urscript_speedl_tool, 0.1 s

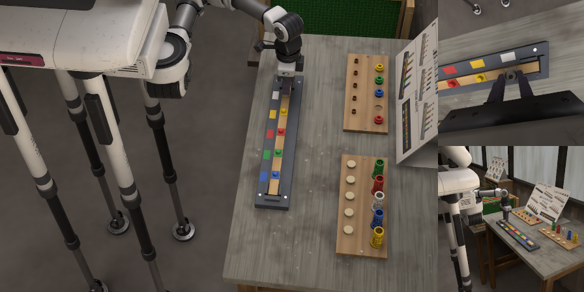R 99 1410 1335, -1 100 -2, 16 2 99, 27. Base. Camera 2352, -6 78 62, 100 7 0

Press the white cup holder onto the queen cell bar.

speedl(in_tool([-0.069, 0.038, -0.057, 0.00, 0.00, 0.00]), a=5)
rq_move(193)
set_base([0.000, 0.000, 0.00])
